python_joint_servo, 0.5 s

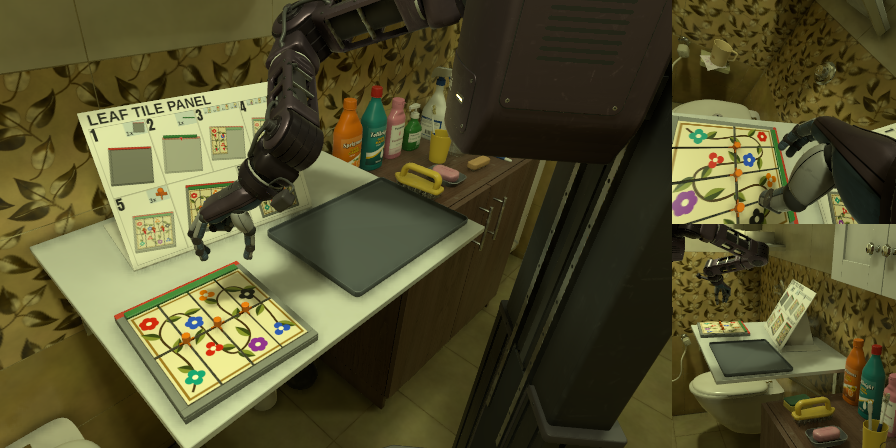R joints 68 31 -111 122 18 -81 103, 405 -31 160, 1 0 -100, 100 8 1, 49, tips 13 8 105, 20 70 105, 5 71 105, -8 34 55, -18 33 50. Torso joints 928. Base. Camera 229 502 577, 3 -83 -55, -100 -7 5
arm.servo_j([1.184, 0.541, -1.929, 2.132, 0.313, -1.413, 1.792])
arm.gripper.move(0.049)
arm.move_thumb(0.013, 0.008, 0.105)
arm.move_index(0.020, 0.070, 0.105)
arm.move_middle(0.005, 0.071, 0.105)
arm.move_ring(-0.008, 0.034, 0.055)
arm.move_little(-0.018, 0.033, 0.050)
torso.move(0.928)
base.move(0.000, 0.000, 0.000)

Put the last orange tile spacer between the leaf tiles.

arm.servo_j([1.625, 0.178, -2.391, 2.308, 0.485, -1.408, 2.411])
arm.move_index(0.020, 0.071, 0.105)
